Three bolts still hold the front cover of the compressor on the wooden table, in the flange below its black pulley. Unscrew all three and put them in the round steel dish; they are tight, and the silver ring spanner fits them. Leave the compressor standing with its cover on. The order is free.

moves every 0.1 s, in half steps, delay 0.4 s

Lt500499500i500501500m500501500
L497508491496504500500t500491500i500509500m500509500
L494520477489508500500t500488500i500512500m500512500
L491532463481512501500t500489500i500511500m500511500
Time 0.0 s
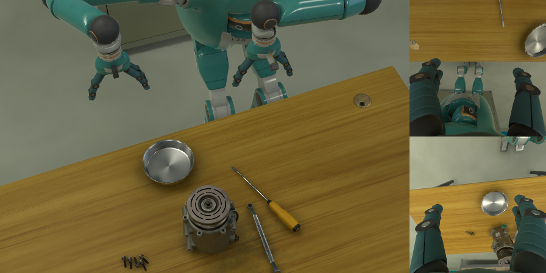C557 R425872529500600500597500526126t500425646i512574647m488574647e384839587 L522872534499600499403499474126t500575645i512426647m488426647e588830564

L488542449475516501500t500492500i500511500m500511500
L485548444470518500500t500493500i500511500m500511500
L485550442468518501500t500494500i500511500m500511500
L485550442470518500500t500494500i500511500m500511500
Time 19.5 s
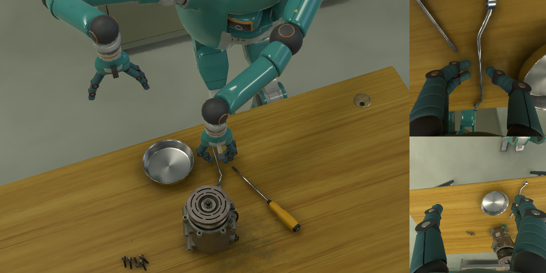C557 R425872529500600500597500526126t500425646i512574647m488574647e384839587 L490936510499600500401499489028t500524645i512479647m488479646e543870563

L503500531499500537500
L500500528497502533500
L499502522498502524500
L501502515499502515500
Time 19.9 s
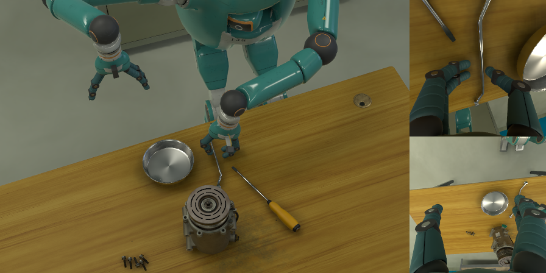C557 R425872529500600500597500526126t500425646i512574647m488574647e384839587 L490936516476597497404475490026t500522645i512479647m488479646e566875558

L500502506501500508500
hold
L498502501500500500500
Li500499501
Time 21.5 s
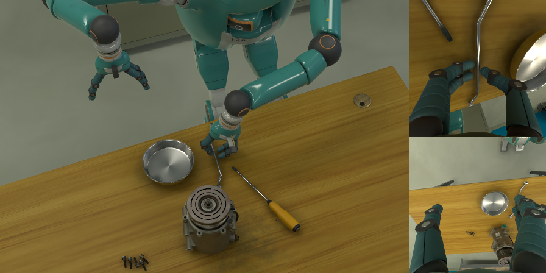C557 R425872529500600500597500526126t500425646i512574647m488574647e384839587 L488936514475597496405475482011t500514643i512486645m488485645e564874558

hold
hold
hold
hold
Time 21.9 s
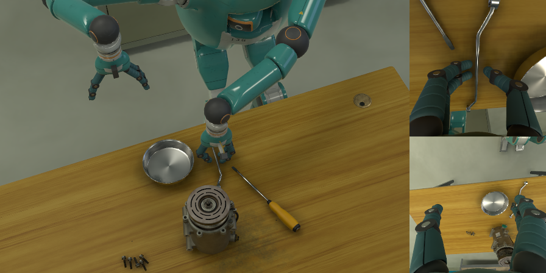C557 R425872529500600500597500526126t500425646i512574647m488574647e384839587 L488937510496600500402496478020t500519645i512482646m488482646e542871564

Lt500497500i500503500m500503500
Lt500495500i500504500m500504500
L500500500i500504500m500505500
Lt500495500i500505500m500505500
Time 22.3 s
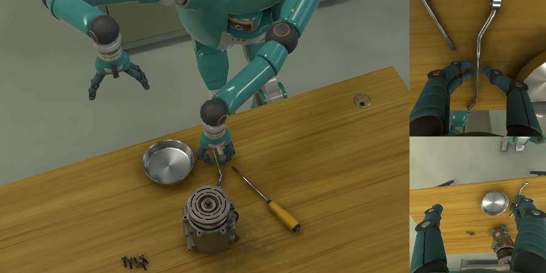C557 R425872529500600500597500526126t500425646i512574647m488574647e384839587 L488937510500600500402500478020t500519645i512482646m488482646e537870566

Lt500495500i500505500m500505500
Lt500495500i500505500m500505500
Lt500495500i500505500m500505500
Lt500500499i500505500m500501500
L500502500t500495497i500503498m500503498
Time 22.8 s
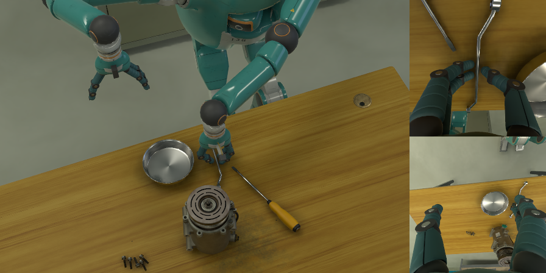C557 R425872529500600500597500526126t500425646i512574647m488574647e384839587 L488937510500600500402500478010t500514645i512486646m488487646e537870566

L500504500t500489495i500507496m500507496
Lt500484493i500509495m500511495
Li500510496
hold
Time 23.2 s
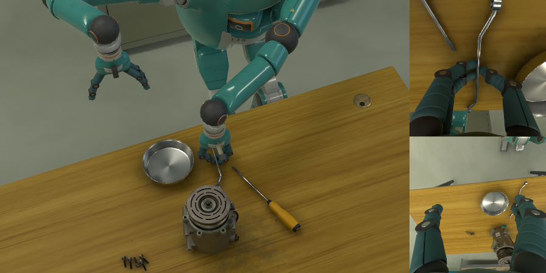C557 R425872529500600500597500526126t500425646i512574647m488574647e384839587 L488937510500600500402500478004t500512646i512491647m488490647e537870566

L500504500
Lt500487494
hold
hold
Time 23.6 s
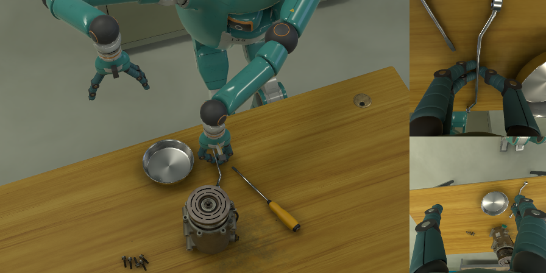C557 R425872529500600500597500526126t500425646i512574647m488574647e384839587 L488937510500600500402500478001t500509645i512491646m488491646e537870566

L500502500
hold
hold
L500504500
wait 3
L505480502
L511458507
L522442509498500507500
L532438512497500514500
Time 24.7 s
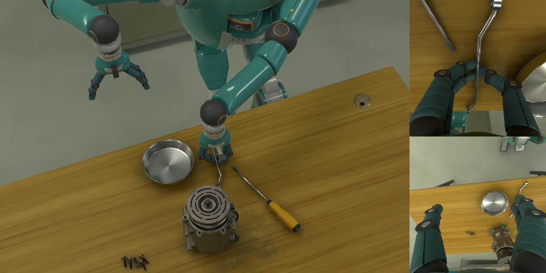C557 R425872529500600500597500526126t500425646i512574647m488574647e384839587 L488937510500600500402500478001t500509645i512491646m488491646e536870566

L542434510496498518500
L547428510496500525500
L549430512495500527500
L540446511497500520500
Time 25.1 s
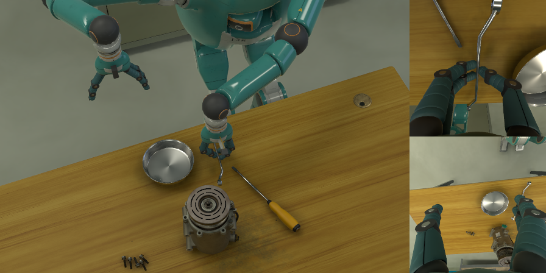C557 R425872529500600500597500526126t500425646i512574647m488574647e384839587 L490930511498600499402498478001t500509645i512491646m488491646e547867561

L526464507499500513500
hold
L502496499
hold
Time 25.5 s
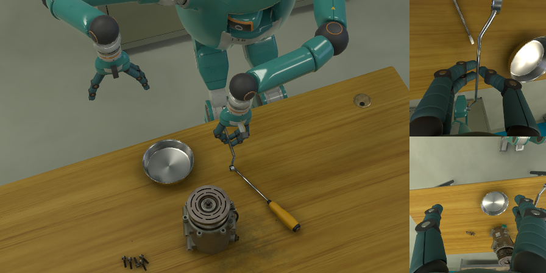C557 R425872529500600500597500526126t500425646i512574647m488574647e384839587 L500915513481598495404480478001t500509645i512491646m488491646e573862557

hold
hold
L498500501501502502500
L493502498500502504500
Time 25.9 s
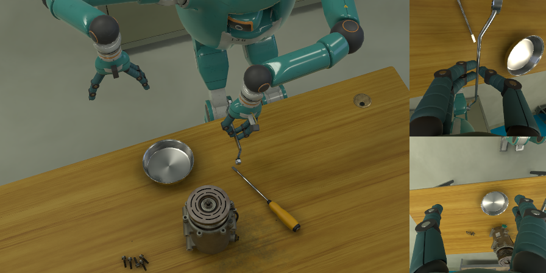C557 R425872529500600500597500526126t500425646i512574647m488574647e384839587 L503910514475597494406474478001t500509645i512491646m488491646e580861557

L489504493498500507500e505494502
L484504491498500511500e504486500
L481500488497500516500e509484501
L477500485494498519500e511486502
L478498481494496524500e516484503
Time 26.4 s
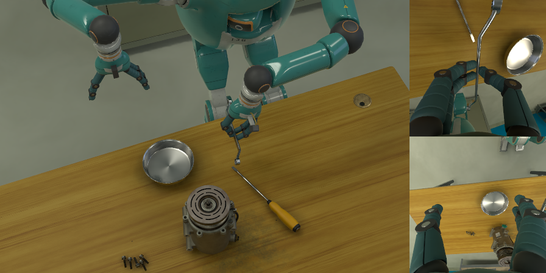C557 R425872529500600500597500526126t500425646i512574647m488574647e384839587 L502910514474596494406473479001t500509645i512491646m488491646e580862557

L478496476495494527500e518484504
L483494472494492530500e523484504
L489486466491490533500e527482505
L497484463490486536500i500511495e534486506
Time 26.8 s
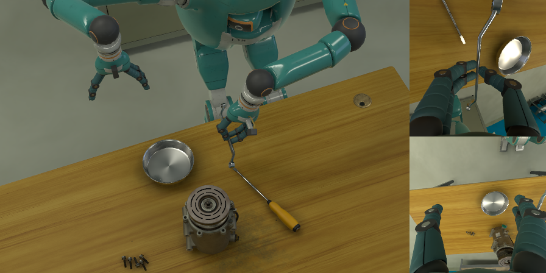C557 R425872529500600500597500526126t500425646i512574647m488574647e384839587 L498911511463593491410462479001t500509645i512491646m488491646e581859557

L506482457488482536500e537488508
L513478450486480537500e538486509
L523476447485478535500e538490511
L535476444484474536500e538496509
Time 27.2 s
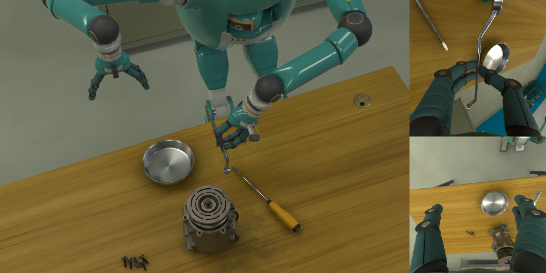C557 R425872529500600500597500526126t500425646i512574647m488574647e384839587 L494909505444582484422442477001t500509645i512491646m488491646e586855558

L545474443483472534500e539492513
L556476443481470530500e534494511
L564472442479468529500e535494513
L575474442480466527500e533496513
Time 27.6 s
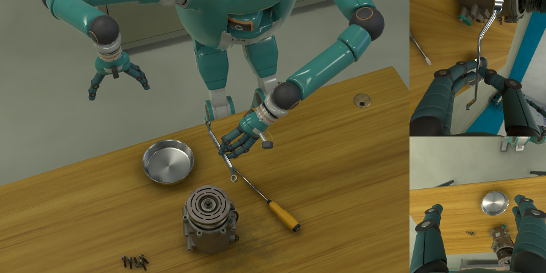C557 R425872529500600500597500526126t500425646i512574647m488574647e384839587 L496904494429562468444422474001t500509645i512491646m488491646e593853560

L582476446481466524500e530500512
L591478447480464520500
L589482458480468516500
L585482464483470513500
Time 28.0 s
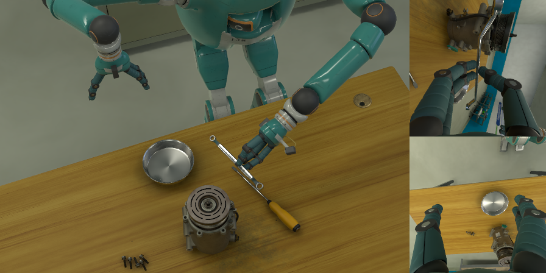C557 R425872529500600500597500526126t500425646i512574647m488574647e384839587 L508898481426538444470408477001t500509645i512491646m488491646e602851563

L579484471486472509500e516492509
L569488479488474507500e511492507
L556488485489480506500e508496504
L543494490493486505500e506494504
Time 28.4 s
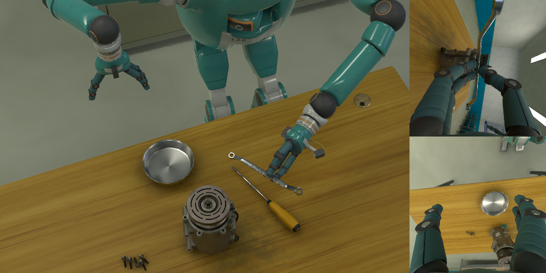C557 R425872529500600500597500526126t500425646i512574647m488574647e384839587 L527893470439518423489402486001t500509645i512491646m488491646e608851566

L528496494496490501500e503498501
L512498498498494501500e503500501
L502500499e499504498
hold
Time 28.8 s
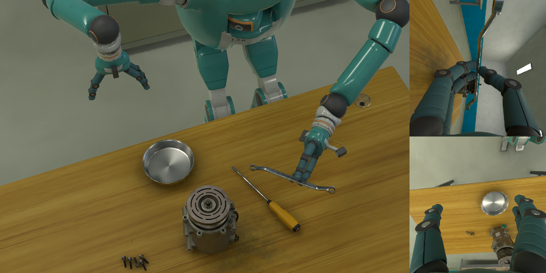C557 R425872529500600500597500526126t500425646i512574647m488574647e384839587 L543890465454507412497400494001t500509645i512491646m488491646e611850568

hold
hold
hold
R502502499
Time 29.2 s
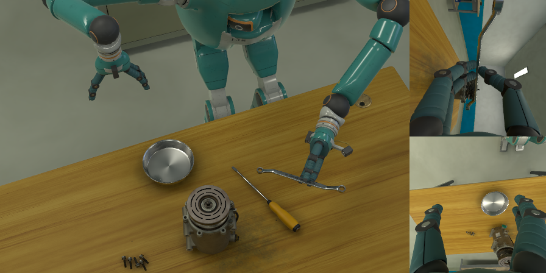C557 R425872529500600500597500526126t500425646i512574647m488574647e384839587 L547890464458505409498400496001t500509645i512491646m488491646e612850568

R503502497499498496500
R505504496500496494500
R505506496499494492500
R508508493499492492500
R509510490498492490500e497514497
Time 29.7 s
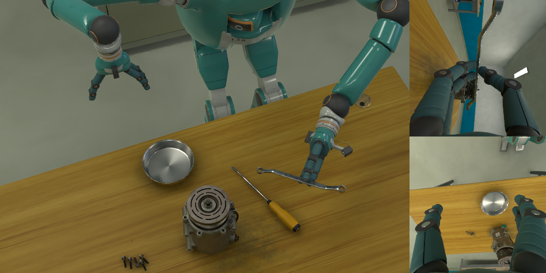C557 R425873529500600500597500526126t500425646i512574647m488574647e384839587 L547889464458505409498400496001t500509645i512491646m488491646e612850568

R513510489497490486500
R514510486496488484500
R516514486496488484500e497510499
R517514483495488481500e497516497
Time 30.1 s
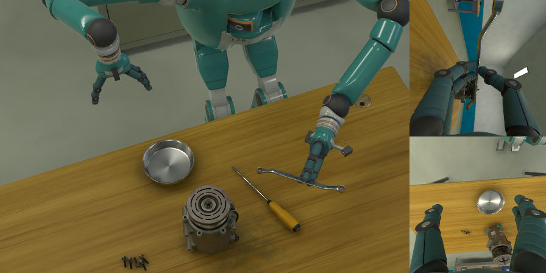C557 R427874527507600500595494531126t500425646i512574647m488574647e384839588 L547889464458505409498400496001t500509645i512491646m488491646e612850568

R518512480494486479500e496518500
R520514480492486479500e497516497
R523514476490486478500e497516497 Lt500488495m500512495
R524512472489484476500e497516497
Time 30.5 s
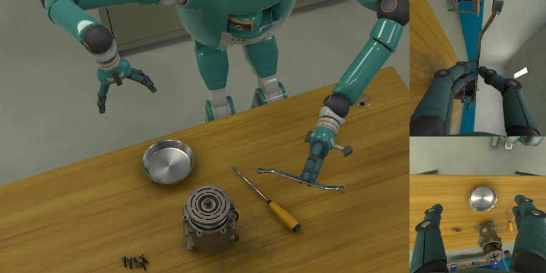C557 R430877524518598498591484539126t500425646i512574647m488574647e383842587 L547889464458505409498400496001t500509645i512491646m488491646e612850568

R523512470488484474500e497522493
R524510468487486475500e497522493
R528510466485488476500e498524490
R529510464484488474500e500520489
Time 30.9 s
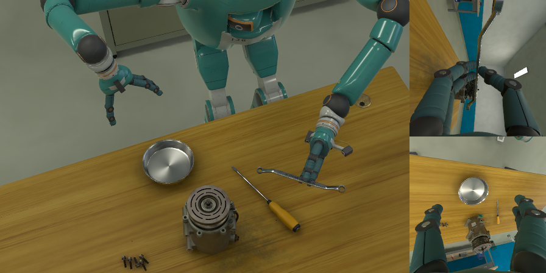C557 R435879519535594495582472550126t500425646i512574647m488574647e383845587 L547889464458505409498400496001t500509645i512491646m488491646e612850568

R526508461482488475500e500522489
R525506459481490477500e501522487
R526504456479492478500e503522484
R528504455479492478500e503522484
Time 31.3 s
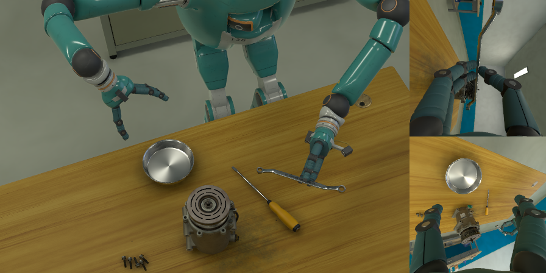C557 R442881512552585491570464562126t500425646i512574647m488574647e382850585 L547889464458505409498400496001t500509645i512491646m488491646e612850568

R528504454477494479500e504524482
R525504452478496481500e506520481
R523504453479496482500e506518483
R522502451477498485500e508514480
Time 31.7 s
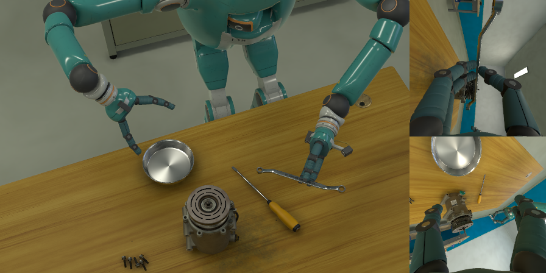C557 R448882502567573484558462572126t500425646i512574647m488574647e383854581 L547889464458505409498400496001t500509645i512491646m488491646e612850568

R522502451478500487500e509514478
R521500452479500489500e508512482
R517502455479502491500e509510479
R517502455480502492500e509506484
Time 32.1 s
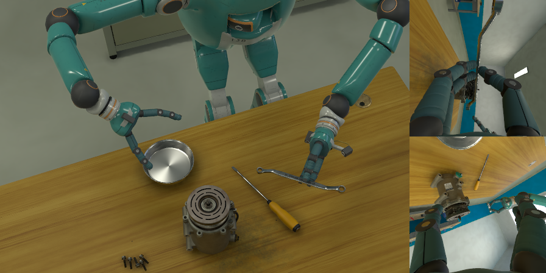C557 R453882492577559475550467580126t500425646i512574647m488574647e384858577 L547889464458505409498400496001t500509645i512491646m488491646e612850568

R516500456481504494500e510502481
R513500459482504496500e510502481
R511500462482504496500e512500485
R510502464484504497500e509500484
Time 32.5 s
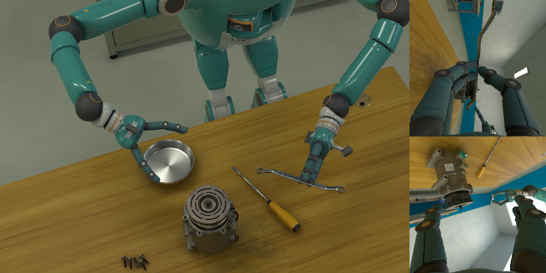C557 R457882481581548467549477584126t500425646i512574647m488574647e386860572 L547889464458505409498400496001t500509645i512491646m488491646e612850568

R509500467487504499500e508498486
R507498472487504500500e508496486
R505500475487504500500e507498489
R504498477490504502500e507496489
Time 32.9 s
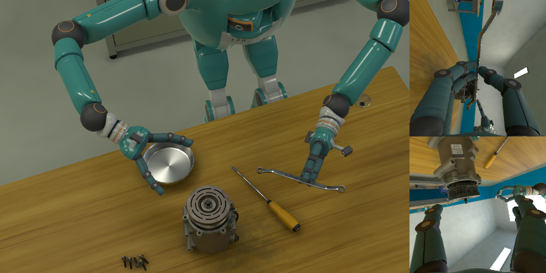C557 R460882472582540458550487586126t500425646i512574647m488574647e389861568 L547890464458505409498400496001t500509645i512491646m488491646e612850568

R503500480492504501500e505498492
R503500484492504501500e504496492
R502500489
R502498493496502501500
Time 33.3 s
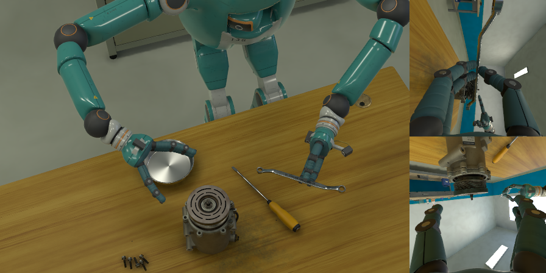C557 R461882466580536453552495585126t500425646i512574647m488574647e391861565 L547889464458505409498400496001t500509645i512491646m488491646e612850568

R500500496
hold
hold
hold
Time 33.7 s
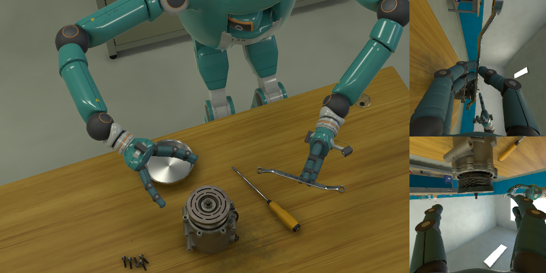C557 R462882462579534449554499584126t500425646i512574647m488574647e392860563 L547889464458505409498400496001t500509645i512491646m488491646e612850568

R514512491
R529528481
R542540469
R549544465 L500500500
R548538469
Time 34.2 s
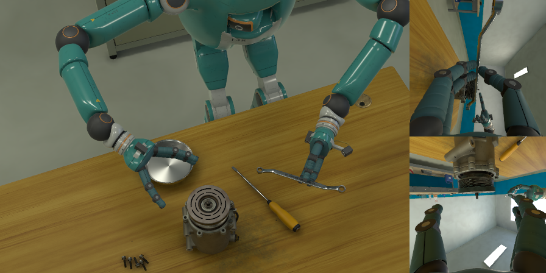C557 R462882462579534449555500584126t500425646i512574647m488574647e392861563 L547889464458505409498400496001t500509645i512491646m488491646e612850568

R542524474
R536514476
R535510479
R531508480500500500500
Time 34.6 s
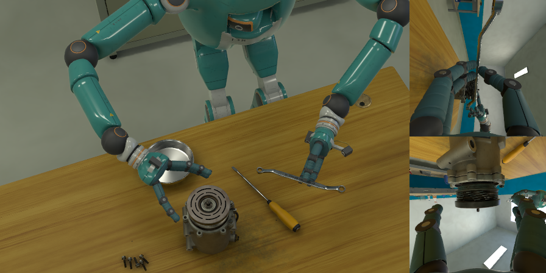C557 R471891455579534449554500584126t500425646i512574647m488574647e397868556 L546889464458505409498400496001t500509645i512491646m488491646e612850568

R527504481
R517504489
hold
hold
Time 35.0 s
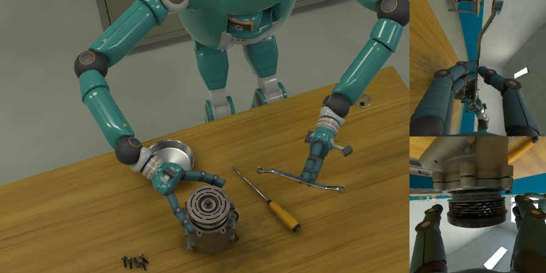C557 R479894450579534449555500584126t500425646i512574647m488574647e404872549 L547889464458505409498400496001t500509645i512491646m488491646e612850568

hold
Rt500505500i500495500m500495500
hold
hold
Rt500504500i500496500m500496500
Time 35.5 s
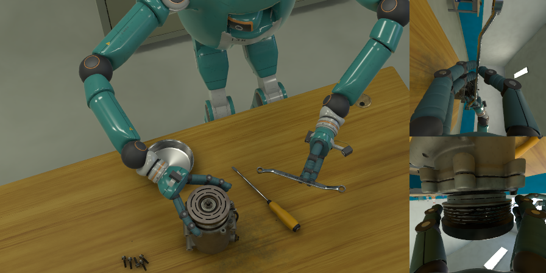C557 R482895448579534449555500584126t500425646i512574647m488574647e407873546 L547889464458505409498400496001t500509645i512491646m488491646e612850568

Ri500496500m500496500
Rt500503500i500496500m500496500
Rt500503500i500496500m500496500
Rt500503500i500496500m500496500
Rt500503500i500496500m500496500
Rt500503500i500496500m500496500
Rt500503500i500496500m500496500
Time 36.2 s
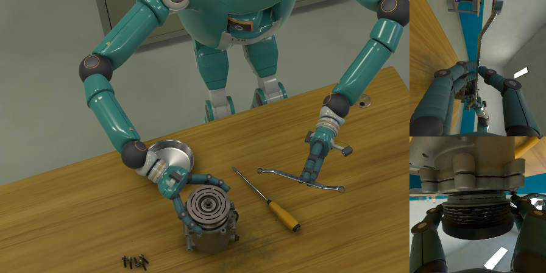C557 R482895448579534449555500584113t500434646i512564647m488564647e407873546 L547889464458505409498400496001t500509645i512491646m488491646e612850568

Rt500503500i500496500m500496500
Rt500498500i500496500m500501500
Ri500496500
Ri500495500
Rt500508501i500496501m500495501
Rt500523501i500487501m500484501
Rt500536499i500476500m500474500
Rt500536498i500471499m500472500
Ri500469499m500470499
Rm500469499
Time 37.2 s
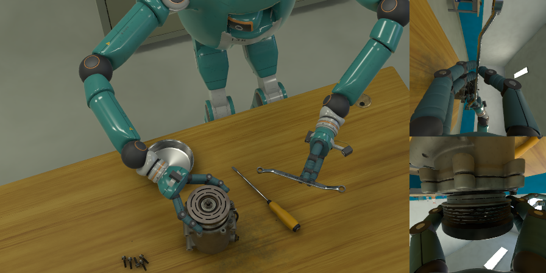C557 R482895448579534449555500584105t500436646i512557647m488560647e407873546 L547889464458505409498400496001t500509645i512491646m488491646e612850568

hold
hold
R500494504
R500490504
R500486504
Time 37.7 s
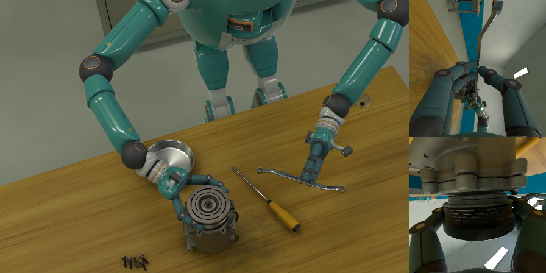C557 R482895447579534449555499584097t500444645i512557647m488558647e407873546 L547889464458505409498400496001t500509645i512491646m488491646e612850568

R500482504
hold
hold
R500478504
R501472502
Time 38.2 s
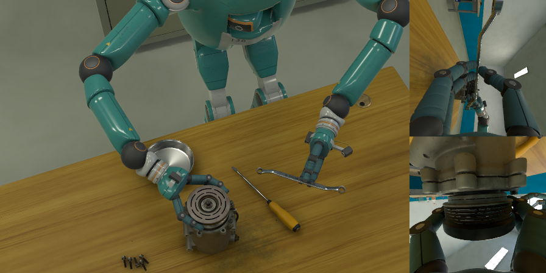C557 R482895448579535449555499584097t500444645i512557647m488558647e407873546 L547890463458505409498400496001t500509645i512491646m488491646e612850568

R501468502
R501464502t500533498i500471499m500471500
hold
hold
R501460502
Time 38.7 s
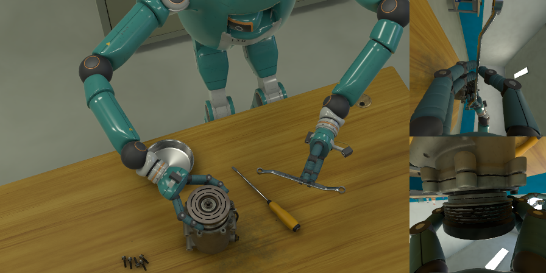C557 R482895447579535450554498584097t500444645i512557647m488558647e407873546 L547890463458505409498400496001t500509645i512491646m488491646e612850568

R500456506
R504456522
R506456538495498498500
R508460550
R509464552497498499500
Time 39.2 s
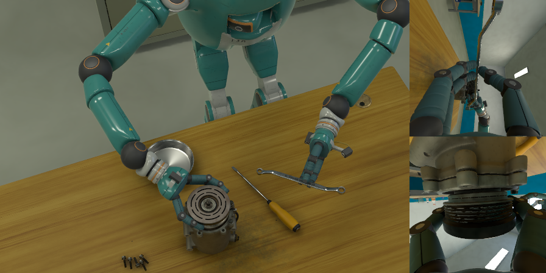C557 R482894447579536450554499584097t500444645i512557647m488559647e407872546 L546890463458505409498400496001t500509645i512491646m488491646e612850568

R507452553497498499500
R504452552497498499500
R506452551
R508458550497498497500
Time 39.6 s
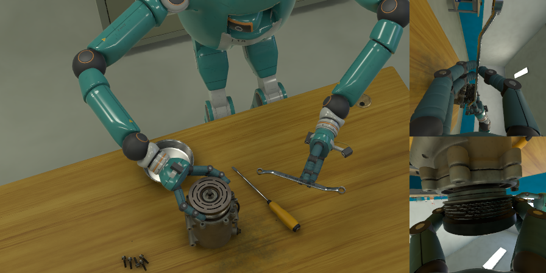C557 R483893455579535450553499585097t500444645i512557647m488559647e403870550 L546890463458505409498400496001t500509645i512491646m488491646e612850568

R509458548
R509458548495498498500
R507458548
R507460548495498498500
